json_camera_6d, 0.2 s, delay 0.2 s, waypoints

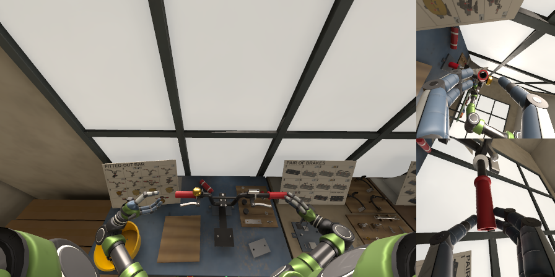R 392 288 694, -73 -66 19, 1 -29 -96, 23, tips 0 -21 145, 12 21 146, -12 19 147. L -249 291 679, 84 -28 47, -3 -88 -48, 44, tips 0 31 146, 12 -30 146, -12 -30 146. Base. Camera 1703, 0 -72 -69
{"right": {"position": [0.392, 0.288, 0.694], "rotation": [-0.682, 0.699, -0.214, 0.009, -0.286, -0.958], "gripper": 0.023, "thumb": [0.000, -0.021, 0.145], "index": [0.012, 0.021, 0.146], "middle": [-0.012, 0.019, 0.147]}, "left": {"position": [-0.249, 0.291, 0.679], "rotation": [-0.548, -0.390, 0.740, -0.027, -0.876, -0.481], "gripper": 0.044, "thumb": [0.000, 0.031, 0.146], "index": [0.012, -0.030, 0.146], "middle": [-0.012, -0.030, 0.146]}, "base": [0.000, 0.000, 0.000]}

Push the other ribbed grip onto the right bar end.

{"right": {"position": [0.370, 0.288, 0.694], "rotation": [-0.683, 0.698, -0.215, 0.010, -0.285, -0.958], "gripper": 0.008, "thumb": [0.000, 0.009, 0.130], "index": [0.012, -0.005, 0.134], "middle": [-0.012, -0.008, 0.136]}, "left": {"position": [-0.249, 0.292, 0.678], "rotation": [-0.541, -0.393, 0.744, -0.025, -0.876, -0.481], "gripper": 0.044, "thumb": [0.000, 0.031, 0.146], "index": [0.012, -0.030, 0.146], "middle": [-0.012, -0.029, 0.146]}, "base": [0.000, 0.000, 0.000]}
